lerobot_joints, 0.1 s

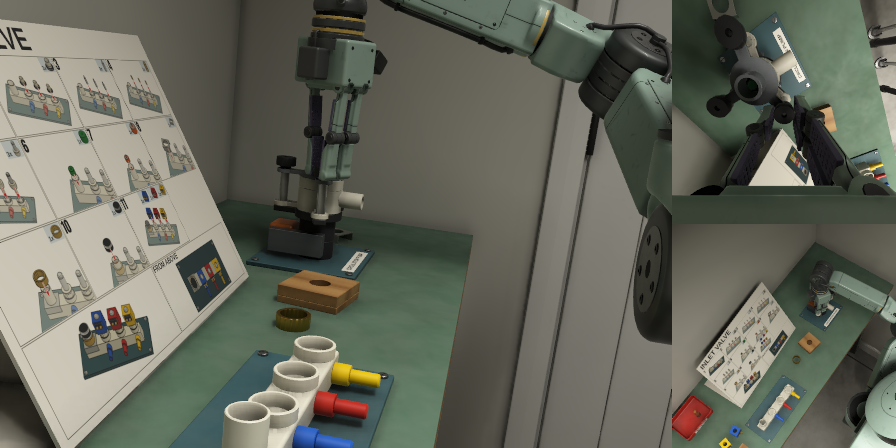R joints 89 112 -72 94 -66 105 133, 609 -287 138, 0 0 -100, -86 51 0, 24. Torso joints 561. Base. Camera 409 593 261, 19 -96 -21, -97 -22 10
{"j1.pos": 88.8, "j2.pos": 112.2, "j3.pos": -71.7, "j4.pos": 94.3, "j5.pos": -65.8, "j6.pos": 105.1, "j7.pos": 133.2, "grip.pos": 20, "t1.pos": 561.3, "forward.pos": 0.0, "left.pos": 0.0, "turn_left.pos": 0.0}

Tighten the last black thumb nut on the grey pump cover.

{"j1.pos": 88.6, "j2.pos": 112.1, "j3.pos": -71.5, "j4.pos": 94.1, "j5.pos": -66.0, "j6.pos": 105.5, "j7.pos": 157.8, "grip.pos": 29, "t1.pos": 560.3, "forward.pos": 0.0, "left.pos": -0.1, "turn_left.pos": 0.0}
